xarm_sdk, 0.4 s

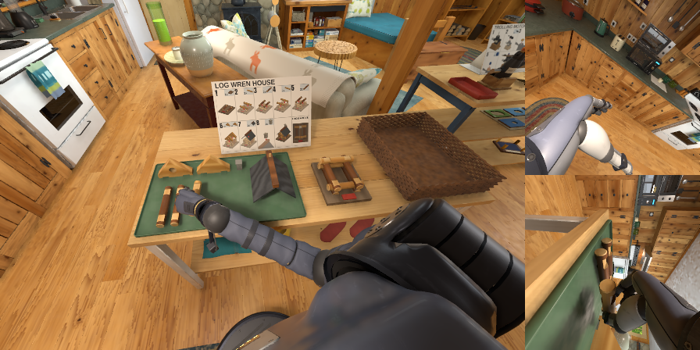R 588 -103 52, 71 -39 -58, 53 84 9, 11, tips 15 28 124, 15 63 125, 7 44 68, -10 40 60, -21 39 55. L 485 384 506, 89 -7 -45, 6 -96 28, 96, tips 15 12 123, 21 -106 124, 4 -106 125, -13 -107 122, -28 -104 102. Base. Head -36 48. Camera 134 -76 622, 53 -37 -76, -58 -81 -1
right.set_servo_cartesian([588.0, -103.1, 51.9, 171.1, 53.8, 140.4])
right.set_gripper_position(94)
right.move_thumb(15.0, 27.9, 124.1)
right.move_index(15.2, 63.3, 125.1)
right.move_middle(6.8, 43.7, 68.2)
right.move_ring(-9.6, 40.0, 60.5)
right.move_little(-20.6, 39.3, 54.6)
left.set_servo_cartesian([485.3, 384.2, 506.4, 148.2, -58.2, 31.6])
left.set_gripper_position(850)
left.move_thumb(15.0, 12.0, 123.1)
left.move_index(21.1, -105.7, 124.2)
left.move_middle(4.0, -106.2, 125.3)
left.move_ring(-12.5, -106.9, 121.5)
left.move_little(-28.1, -104.4, 102.2)
base.move(0.0, 0.0, 0.0)
head.move(-35.7, 48.1)

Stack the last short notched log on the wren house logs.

right.set_servo_cartesian([549.2, -172.4, 99.3, 176.2, 56.3, 128.1])
right.set_gripper_position(0)
right.move_thumb(15.9, 44.5, 119.3)
right.move_index(17.9, 48.7, 120.1)
right.move_middle(6.8, 43.7, 64.3)
right.move_ring(-9.6, 40.1, 58.1)
right.move_little(-20.7, 40.3, 52.1)
left.set_servo_cartesian([484.9, 384.3, 506.6, 148.4, -58.2, 31.4])
base.move(0.2, -0.1, 0.0)
